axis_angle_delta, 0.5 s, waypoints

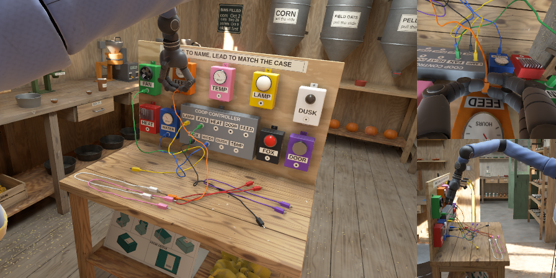R 876 8 299, 32 6 -95, -18 98 0, 4, tips 0 -16 159, 15 10 159, -15 13 160. Base. Camera -6 -683 542, 80 48 -37, 54 -84 8

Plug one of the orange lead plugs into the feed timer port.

position: 0.1 0.1 0.1; rotation: 0.28 0.56 -0.78 0.3; gripper: 3.5; thumb: 0.0 -1.5 0.1; index: 0.0 1.8 0.1; middle: 0.0 1.6 0.0
base: 0.0 0.0 0.0
